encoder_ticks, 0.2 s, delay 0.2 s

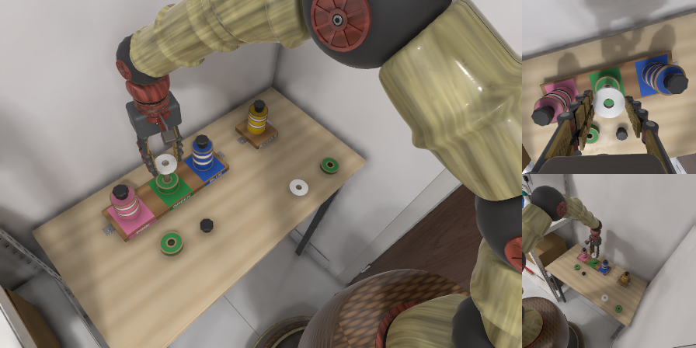R joints -29 29 29 75 0 48 18, 603 317 136, -1 -1 -100, 19 -98 1, 50. Torso joints 255. Base. Camera 113 351 793, 48 -30 -82, -37 -92 12
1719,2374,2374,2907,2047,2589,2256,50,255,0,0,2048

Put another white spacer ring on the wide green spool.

1718,2378,2373,2902,2049,2587,2255,39,255,0,0,2048
